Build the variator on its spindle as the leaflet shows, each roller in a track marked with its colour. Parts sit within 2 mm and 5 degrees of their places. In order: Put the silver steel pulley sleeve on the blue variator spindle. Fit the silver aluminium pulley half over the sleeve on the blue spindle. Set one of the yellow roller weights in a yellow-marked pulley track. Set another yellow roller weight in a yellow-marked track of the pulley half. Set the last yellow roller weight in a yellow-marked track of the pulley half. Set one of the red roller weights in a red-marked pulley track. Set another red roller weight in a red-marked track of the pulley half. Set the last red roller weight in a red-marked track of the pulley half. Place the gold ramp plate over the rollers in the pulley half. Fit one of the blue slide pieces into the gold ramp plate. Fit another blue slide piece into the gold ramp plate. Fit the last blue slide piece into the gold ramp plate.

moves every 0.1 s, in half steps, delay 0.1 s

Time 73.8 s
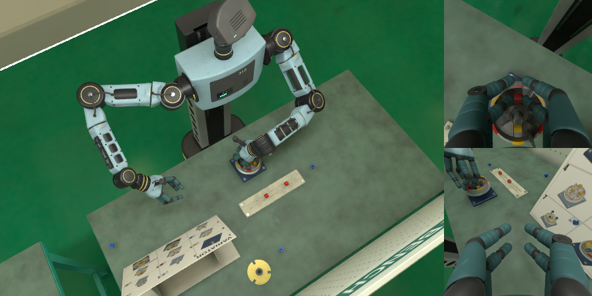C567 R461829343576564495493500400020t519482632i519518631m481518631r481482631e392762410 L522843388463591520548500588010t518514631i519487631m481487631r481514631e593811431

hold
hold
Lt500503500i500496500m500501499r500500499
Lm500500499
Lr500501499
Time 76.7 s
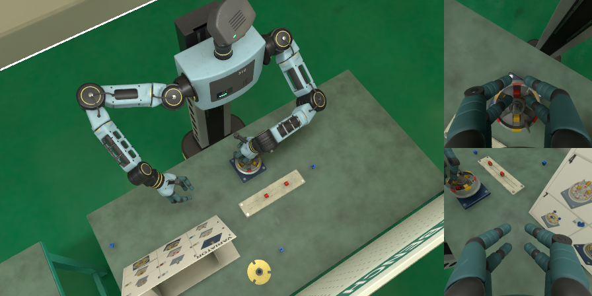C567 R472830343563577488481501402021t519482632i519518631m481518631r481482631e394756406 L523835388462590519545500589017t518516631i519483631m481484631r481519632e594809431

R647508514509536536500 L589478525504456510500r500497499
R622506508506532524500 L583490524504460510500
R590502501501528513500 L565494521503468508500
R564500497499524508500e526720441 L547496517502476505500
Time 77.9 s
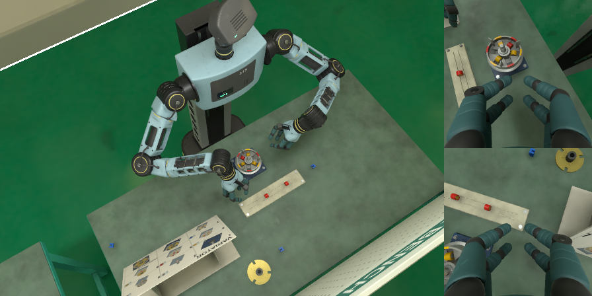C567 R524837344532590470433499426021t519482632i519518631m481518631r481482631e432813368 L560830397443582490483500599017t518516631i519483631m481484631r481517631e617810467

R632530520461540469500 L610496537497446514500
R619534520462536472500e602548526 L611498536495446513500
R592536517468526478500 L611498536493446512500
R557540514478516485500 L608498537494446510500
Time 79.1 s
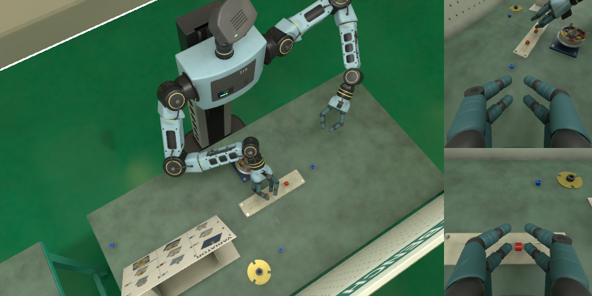C567 R551846347536571439414499448021t519482632i519518631m481518631r481482631e457827373 L615829413465566433411500546017t518516631i519483631m481484631r481517631e616758515

hold
hold
L498498499
hold
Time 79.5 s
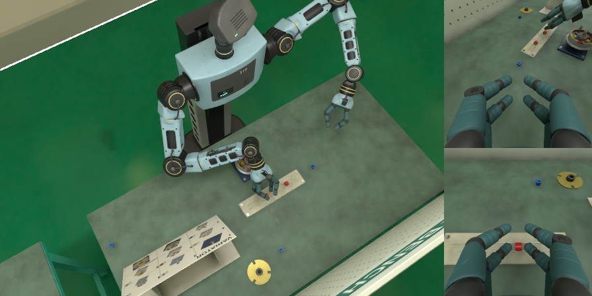C567 R551847347536571439414499448021t519482632i519518631m481518631r481482631e457827373 L619829414469564430409500541017t518516631i519483631m481484631r481517631e614758517

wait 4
R494500498 L494498500
L492498499
hold
hold
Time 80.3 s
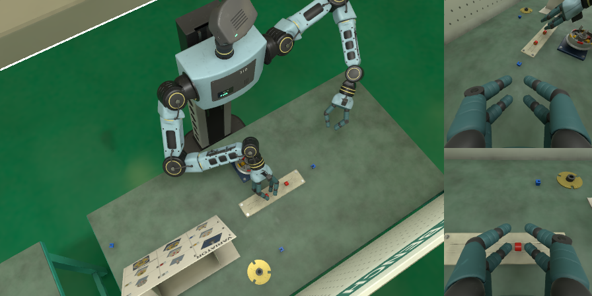C567 R551847347536571439414498448021t519482632i519518631m481518631r481482631e457827373 L618829414469565430409500541017t518516631i519483631m481484631r481517631e614758517

hold
R496516499
R496532499
R496542499
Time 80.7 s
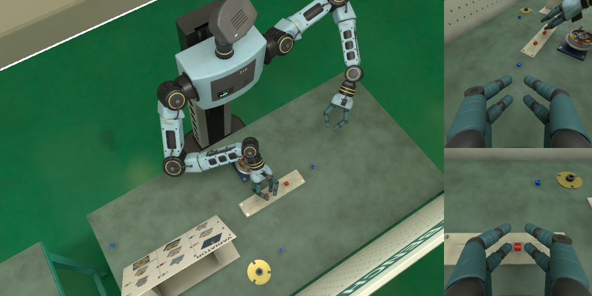C567 R551847347536571439414498448021t519482632i519518631m481518631r481482631e457827373 L618829414469565430409500541017t518516631i519483631m481484631r481517631e614758517

R497540501501498498500
R497526501
hold
hold
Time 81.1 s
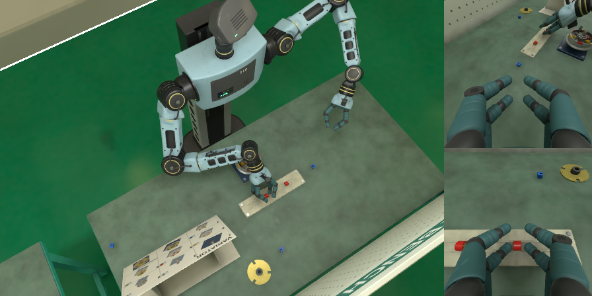C567 R550854346536571439415499448021t519482632i519518631m481518631r481482631e455828375 L618829414469565430409500541017t518516631i519483631m481484631r481517631e614758517

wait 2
Rt500503499i500497499m500498499r500503499
Rt500507498i500490497m500490497r500510497
Rt500503499i500497499m500498499r500503499
Rt500506498i500490497m500490497r500510497
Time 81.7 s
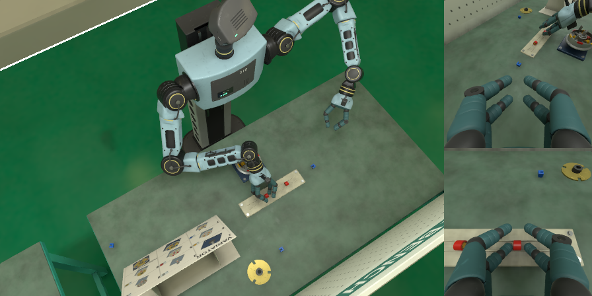C567 R550854346537571440415499448016t519484631i519516631m481516630r481484631e455829375 L618829414469565430409500541017t518516631i519483631m481484631r481517631e614758517

Rt500510496i500485494m500484494r500516493
Rt500513494i500481491m500480491r500520490
Rt500509496i500486493r500519491
Rt500503499i500494497m500487494r500514494
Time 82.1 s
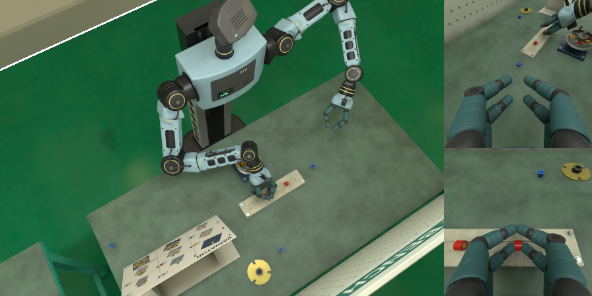C567 R550854346537571440415499448000t519493628i519504627m481512630r481488630e455829375 L618829414469565430409500541017t518516631i519483631m481484631r481517631e614758517

R497488503500498500500t500496502i500505502m500496499r500505499e500494489
R495466507500494500500t500494502i500508503m500499500r500501500
R493444517503480503500m500499500
R489432534509460506500t500498501i500503501m500497499r500504499
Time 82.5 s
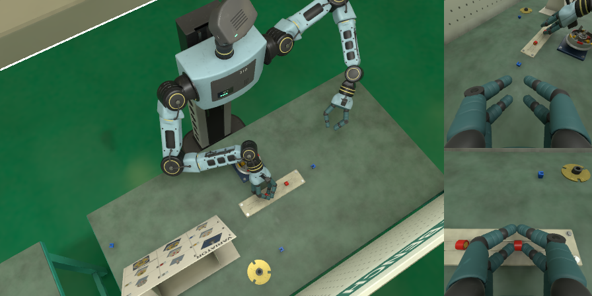C567 R550852347537571440415499447001t519490629i519507628m481513630r481487630e455828374 L618829414469565430409500541017t518516631i519483631m481484631r481517631e614758517

R485428548510442508500t500505498i500494497m500490496r500511495
R481428557511430511500t500511496i500485493m500482492r500518491e455454463
R481430564510424513500t500510495i500485492m500481491r500519490
R481432564511422515500t500506497i500490495m500483492r500517492
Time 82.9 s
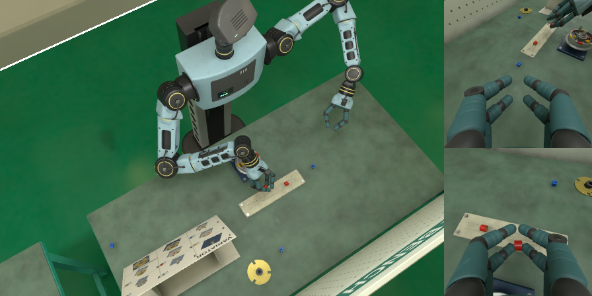C567 R549841354548575455433499426000t519492628i519506627m481513630r481488630e449823370 L618829414469565430409500541017t518516631i519483631m481484631r481517631e614758517

R481436568511422515500t500499500i500499500m500492496r500509496
R481440568509422516500t500494503i500508503m500499500r500501500
R481446570507422516500i500508503
R481454570504422517500r500501500
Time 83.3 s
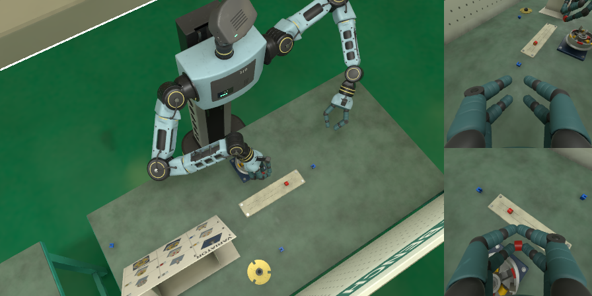C567 R546831365555581482471499404000t519491628i519506627m481514630r481488630e446816364 L618829414469565430409500541017t518516631i519483631m481484631r481517631e614758517

R481468570502422516500t500502499i500497499m500491497r500508497
R479486569501422518500t500509496i500488495m500485493r500515493
R479512569500422517500i500487494m500484493r500516493
R480544567498426516500i500491496m500486493r500515493
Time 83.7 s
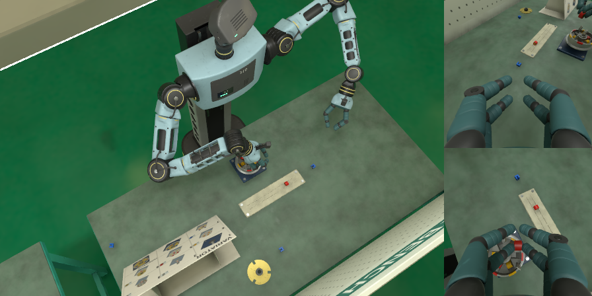C567 R543825377550587506514499401001t519490629i519508628m481513630r481487630e448811361 L618829414469565430409500541017t518516631i519483631m481484631r481517631e614758517

R481562557497438512500t500501500i500498499m500490496r500510496
R486566540499458508500t500494502i500508503m500499500r500501500
R489552522499476504500
R492532510
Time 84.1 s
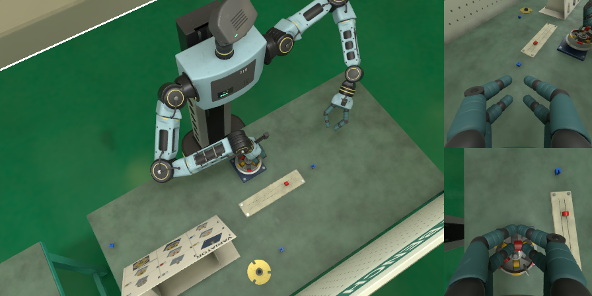C567 R540834387538590521549500413000t519491629i519506627m481513630r481487630e450813361 L618829414469565430409500541017t518516631i519483631m481484631r481517631e614758517

Rt500502499i500498499m500493497r500507497
Rt500508497i500489495m500486494r500514494
Rt500511495i500483492m500481491r500519491
Rt500509496r500519491
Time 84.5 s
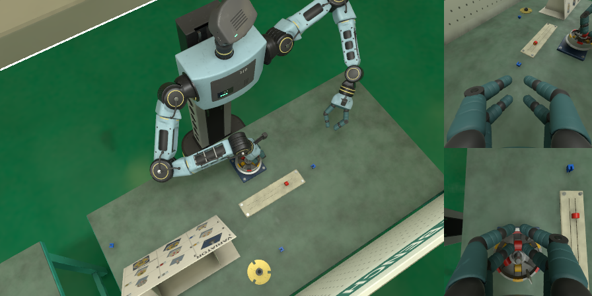C567 R539838388536591522553500415002t519490629i519508628m481513630r481487630e449814362 L618829414469565430409500541017t518516631i519483631m481484631r481517631e614758517

Rt500503499i500494498m500486494r500514494
Rt500496502i500505502m500496498r500505498
Rt500494502i500508503m500500499r500501499
hold
Rt500498501i500503501m500496499r500504499
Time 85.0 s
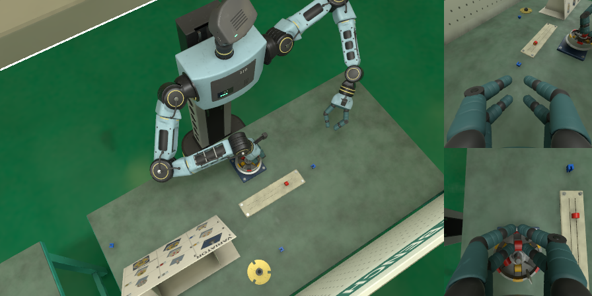C567 R539838388536591522553500415004t519489629i519509628m481514630r481487630e449814362 L618829414469565430409500541017t518516631i519483631m481484631r481517631e614758517

Rt500505498i500493497m500488496r500511496
R499502502t500511496i500485493m500481492r500518492
R499512504502500501500t500511495i500484492m500481491r500519491
R498526506t500507497i500490495r500518491
